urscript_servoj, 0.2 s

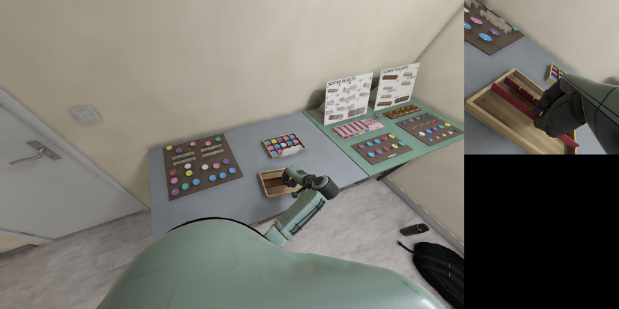R joints 72 14 102 37 -94 -54, 368 -437 891, 9 -1 -100, 99 -13 9, 0, tips 20 48 148, 31 64 149, 8 63 150, -14 52 67. Torso joints 661. Base. Head -20 52. Camera 101 -26 1635, 58 -21 -79, -34 -94 0
servoj([1.2518, 0.2500, 1.7797, 0.6466, -1.6359, -0.9426])
rq_move(255)
set_thumb([0.020, 0.048, 0.148])
set_index([0.031, 0.064, 0.149])
set_middle([0.008, 0.063, 0.150])
set_ring([-0.014, 0.052, 0.067])
set_torso([0.661])
set_base([0.000, 0.000, 0.0000])
set_head([-0.3496, 0.9062])

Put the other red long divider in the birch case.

servoj([1.2518, 0.2445, 1.7692, 0.6458, -1.6226, -0.9523])
set_thumb([0.021, 0.061, 0.143])
set_index([0.030, 0.058, 0.147])
set_middle([0.007, 0.056, 0.146])
set_base([0.000, 0.000, -0.0001])
set_head([-0.3480, 0.9067])
